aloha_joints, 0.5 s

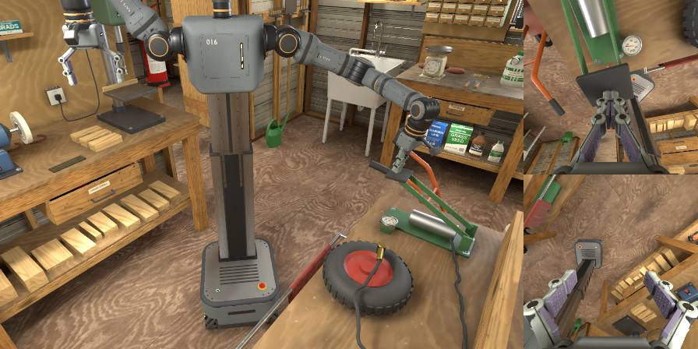R joints 4 146 110 145 -77 12, 402 -337 553, 0 0 -100, 0 -100 0, 106. L joints 0 68 77 72 -95 17, 374 568 214, -16 -9 -98, 50 -87 0, 0. Torso joints 922. Camera 1312 -5 814, -84 9 -53, 11 99 -1
[0.008, 1.192, 1.336, 1.259, -1.665, 0.305, 0.00, 0.062, 2.544, 1.923, 2.526, -1.343, 0.201, 1.00, 0.922]

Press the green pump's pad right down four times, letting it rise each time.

[0.135, 1.255, 1.514, 1.285, -1.750, 0.475, 0.42, 0.067, 2.540, 1.927, 2.524, -1.345, 0.203, 1.00, 0.922]
